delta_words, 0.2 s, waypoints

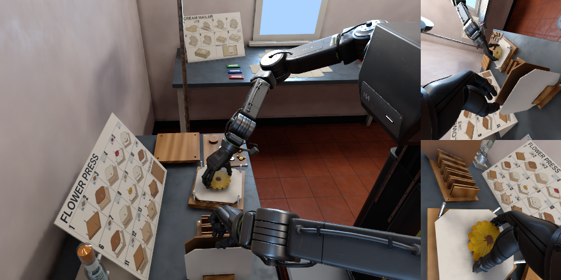R 25 684 665, 0 100 0, -85 0 -53, 81, tips 12 -8 104, 20 87 105, 6 84 105, -8 34 54, -18 33 49. L 17 530 339, -50 87 -2, 5 0 -100, 12, tips 12 -27 104, 20 -51 105, 5 -52 105, -8 -34 55, -18 -33 50. Base. Camera 736, 0 61 79, 100 0 0

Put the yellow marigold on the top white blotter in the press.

R down 4 tipaway 0 open 1t500498500i500502500m500503500r500500501l500500500 L right 0 open 1t500500500m500500500r500500500l500500500 B500500500
